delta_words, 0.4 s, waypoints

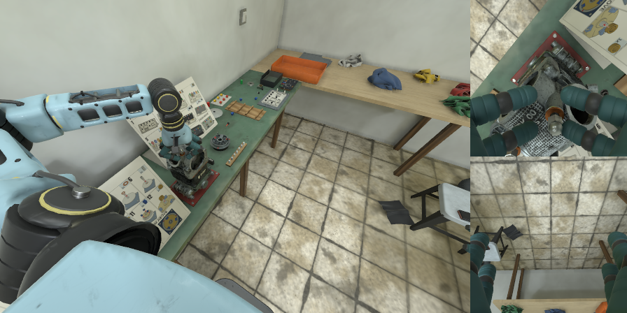R 482 328 58, 17 94 29, -85 0 52, 112, tips 19 -66 131, 19 66 131, -19 66 131, -19 -66 131. L -170 439 384, 0 100 0, -98 0 -21, 18, tips 19 17 109, 19 -17 109, -19 -17 109, -19 19 110. Base. Head 31 49. Camera 1466, 0 75 66, 100 0 0

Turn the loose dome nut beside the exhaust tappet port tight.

R right 1 away 1t500500500i500500500m500500500r500500500 L left 12 down 1 near 12 tipaway 0 close 1t500500500i500500500m500500500r500497499 B500500500
